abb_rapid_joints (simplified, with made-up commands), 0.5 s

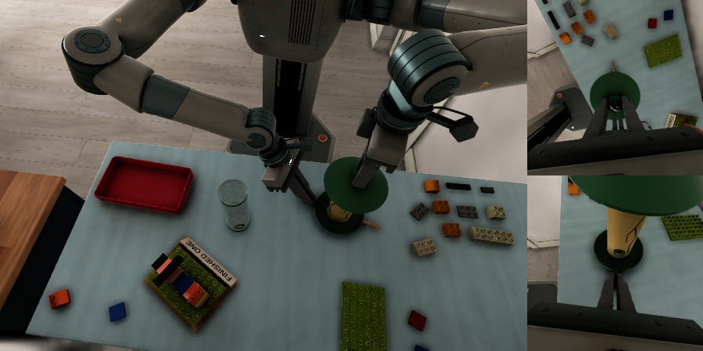R joints 95 12 -107 108 -103 41 22, 526 169 23, 9 55 -83, 99 -17 0, 7. L joints 119 47 -102 111 111 -92 -34, 540 253 219, 0 0 -100, 99 -10 0, 31. Torso joints 553. Camera 868 135 725, -47 -12 -87, -26 97 1
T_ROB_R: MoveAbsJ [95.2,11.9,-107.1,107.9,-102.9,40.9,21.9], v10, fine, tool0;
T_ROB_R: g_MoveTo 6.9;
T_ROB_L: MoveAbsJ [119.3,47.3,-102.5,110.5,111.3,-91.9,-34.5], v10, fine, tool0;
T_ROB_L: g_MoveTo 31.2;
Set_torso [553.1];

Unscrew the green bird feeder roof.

T_ROB_R: MoveAbsJ [95.1,12.0,-107.1,107.8,-102.9,40.9,21.9], v10, fine, tool0;
T_ROB_R: g_MoveTo 0.0;
T_ROB_L: MoveAbsJ [125.7,45.8,-111.6,110.2,114.4,-86.6,34.3], v80, fine, tool0;
T_ROB_L: g_MoveTo 0.8;
